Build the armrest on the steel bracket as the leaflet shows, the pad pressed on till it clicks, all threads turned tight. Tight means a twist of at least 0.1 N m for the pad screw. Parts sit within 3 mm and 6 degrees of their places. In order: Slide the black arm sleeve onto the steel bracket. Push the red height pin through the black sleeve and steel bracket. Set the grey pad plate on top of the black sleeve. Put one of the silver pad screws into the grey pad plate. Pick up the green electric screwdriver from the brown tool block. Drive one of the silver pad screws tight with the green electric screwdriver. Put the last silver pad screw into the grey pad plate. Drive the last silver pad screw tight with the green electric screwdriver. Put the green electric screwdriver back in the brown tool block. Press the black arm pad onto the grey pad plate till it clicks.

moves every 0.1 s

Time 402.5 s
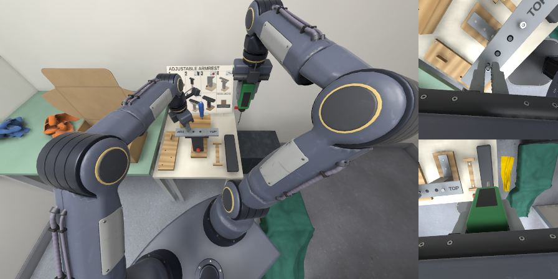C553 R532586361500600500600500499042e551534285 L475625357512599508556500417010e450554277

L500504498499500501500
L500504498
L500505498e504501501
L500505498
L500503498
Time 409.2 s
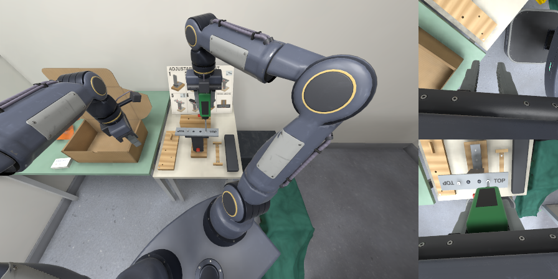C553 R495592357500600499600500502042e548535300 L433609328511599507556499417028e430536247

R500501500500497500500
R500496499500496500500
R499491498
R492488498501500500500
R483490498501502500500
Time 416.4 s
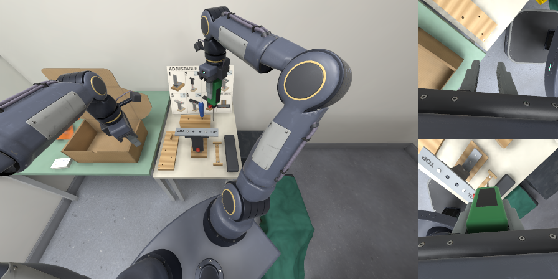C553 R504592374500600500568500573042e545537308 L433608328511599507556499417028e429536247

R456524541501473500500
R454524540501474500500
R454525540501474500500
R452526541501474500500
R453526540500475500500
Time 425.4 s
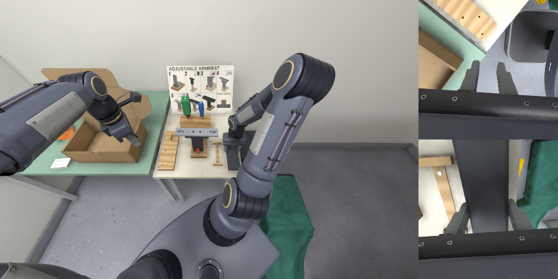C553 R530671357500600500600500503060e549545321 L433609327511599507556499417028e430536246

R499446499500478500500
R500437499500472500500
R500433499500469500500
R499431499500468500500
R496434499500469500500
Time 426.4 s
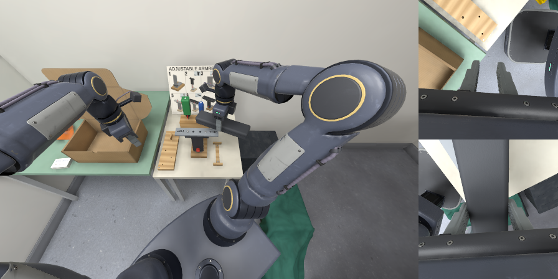C553 R509618357500600500537500593060e550534292 L433609328511599507556499417028e430536247

R438500499500471500500
R443505499500475500500
R452509499501481501500
R470513498501489501500
R485514498
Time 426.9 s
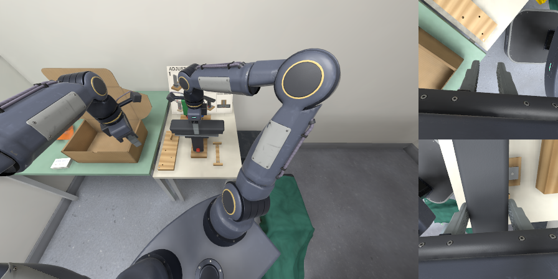C553 R486622356501600500502500600060e544538311 L433609327511599507556499417028e430536246

R495508499
hold
R500499499
hold
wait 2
R501502499500501500500
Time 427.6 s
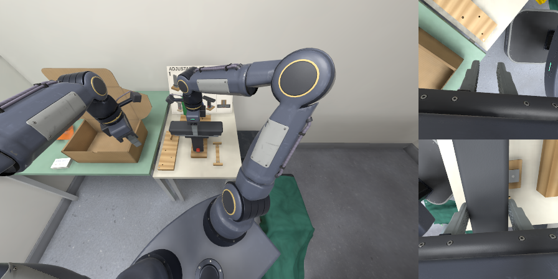C553 R484625357500600500502500600060e543539313 L433609327511599507556499417028e430536246

R501505500
R500507500
R500508499
R500509498
R500509498
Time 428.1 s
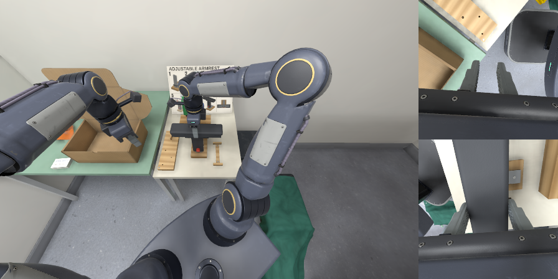C553 R484629357500600500503500600060e543540314 L433609328511599507556499417028e430536246

R500509499
R500513499
hold
hold
hold
R501508499
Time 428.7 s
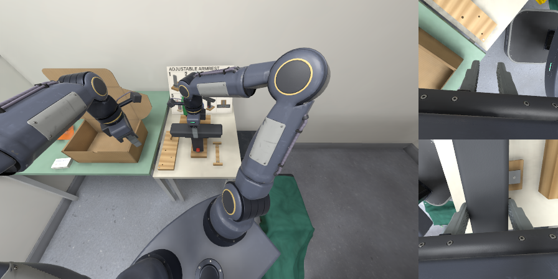C553 R484629357500600500503500600060e542540315 L433609328511599507556499417028e429536247

R501504499
R500501499
R500498499
R500497499
hold
hold
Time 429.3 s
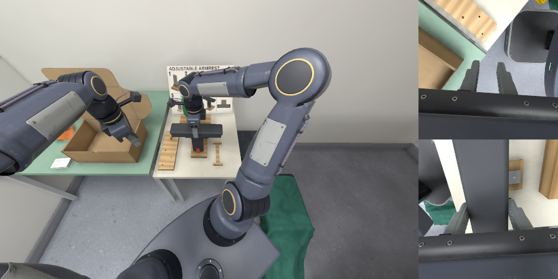C553 R484629357500600500503500600060e543539314 L433609327511599507556499417028e430536246

R500498499500500500521
hold
hold
hold
hold
hold
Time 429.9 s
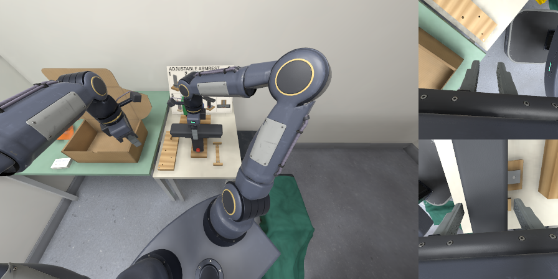C553 R484629357500600500503500600081e543539314 L433609328511599507556499417028e430536246

R500497498
R500486498
R502474498
R512465492
R523463485
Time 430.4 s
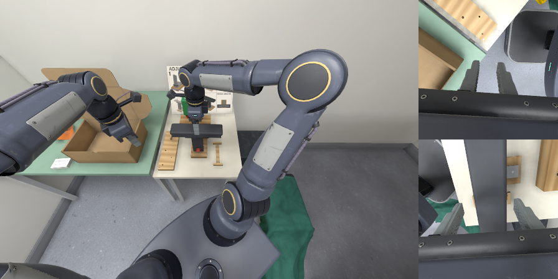C553 R488617355500600500503500600081e545537308 L433609327511599507556499417028e430536246

R533470478
R541478474
R543484473
R545484472e506497442
R542484473
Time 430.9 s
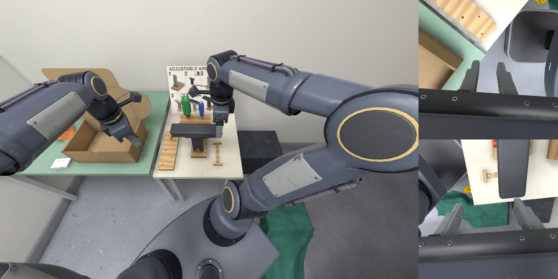C553 R510606341500600501503499600081e552534279 L433609328511599507556499417028e430536247

R538486476
R529489481
R519493487
R510497494
hold
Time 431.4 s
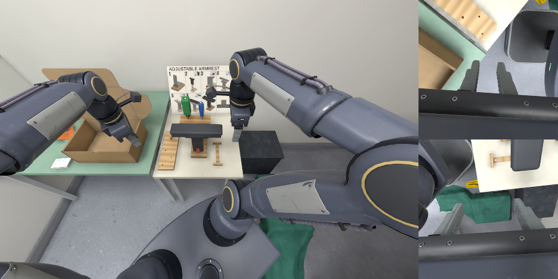C553 R522602334500600500503500600081e553536263 L433609328511599507556499417028e429536247

R500499499
hold
hold
hold
hold
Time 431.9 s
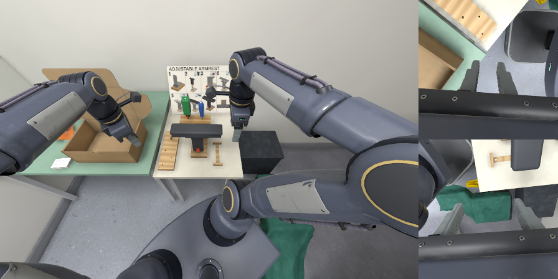C553 R521601334500600500503500600081e553536263 L433609328511599507556499417028e430536247

hold
hold
hold
hold
hold
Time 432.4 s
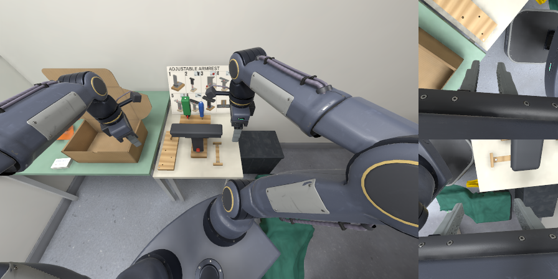C553 R521601334500600500503500600081e553536263 L433609328511599507556499417028e430536247

done
